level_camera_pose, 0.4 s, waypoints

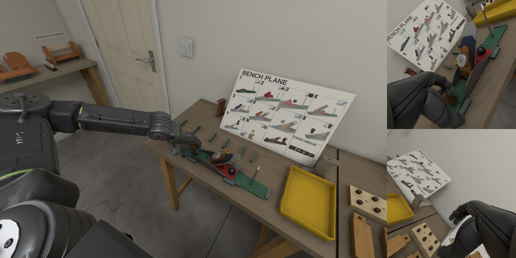R 529 336 66, 11 91 41, 25 -42 87, 52, tips 11 7 104, 18 72 105, 3 72 105, -8 31 50, -17 32 45. L -14 468 379, 0 100 0, -83 0 -55, 44, tips 13 -11 105, 20 -68 105, 9 -69 105, -8 -33 55, -17 -33 50. Base. Camera 1377, 0 67 74, 100 0 0
R632584267511591541525458587052t500500500i500500500m500500500r500500500l500500500 L497617345500600500417500445044t500500500i500500500m500500500r500500500l500500500 B500500500

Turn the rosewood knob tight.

R632584267512591540526458587052l501500500 L491617355500600499417499444041t501500500m496505499l499500500
